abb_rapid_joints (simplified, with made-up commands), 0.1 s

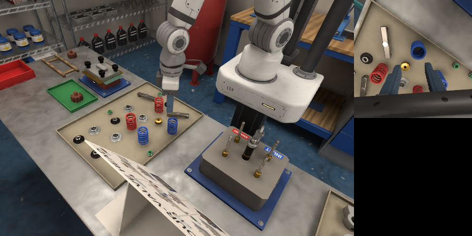R joints 21 23 131 1 26 -150, 418 -139 124, 0 1 -100, 79 61 0, 41. Torso joints 544. Base. Camera 841 207 570, -59 -44 -68, -64 77 6
MoveAbsJ [21.4,23.3,131.5,0.7,25.5,-149.9], v10, fine, tool0;
g_MoveTo 41.1;
Set_torso [543.7];
Set_base [0.0,0.0,0.0];

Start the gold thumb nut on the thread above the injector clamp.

MoveAbsJ [26.2,28.0,128.5,-0.2,23.4,-146.3], v400, fine, tool0;
